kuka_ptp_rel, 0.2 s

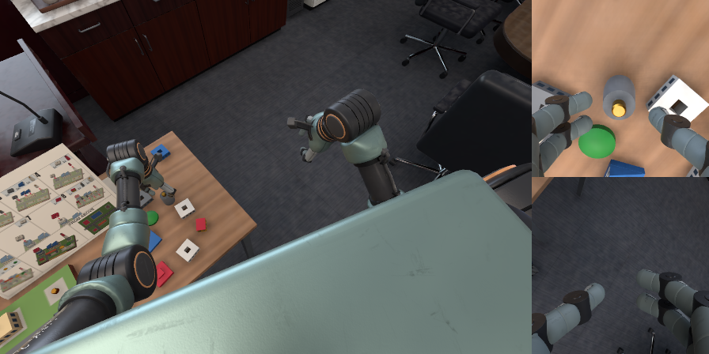R joints -6 17 139 15 -104 43, 424 -267 304, 45 0 -89, 77 -50 39, 27, tips 0 -23 145, 12 22 146, -12 22 146. L joints 27 -7 57 -6 -85 53, 556 175 75, 0 0 -100, -65 -76 0, 49, tips 0 34 145, 12 -32 147, -12 -32 147. Torso joints 888. Base. Camera 112 -25 830, 43 -18 -89, -38 -92 0

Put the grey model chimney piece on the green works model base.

R: PTP_REL {A1 -0.02, A2 0.08, A3 0.01, A4 0.07, A5 0.03, A6 0.06}
R: GRIP(27.1)
L: PTP_REL {A1 1.62, A2 0.30, A3 -7.21, A4 0.26, A5 5.57, A6 0.57}
L: GRIP(26.5)
L: SET_thumb({thumb_x 0.0, thumb_y -8.5, thumb_z 0.0})
L: SET_index({index_x 0.0, index_y 8.0, index_z 0.0})
L: SET_middle({middle_x 0.0, middle_y 8.0, middle_z 0.0})
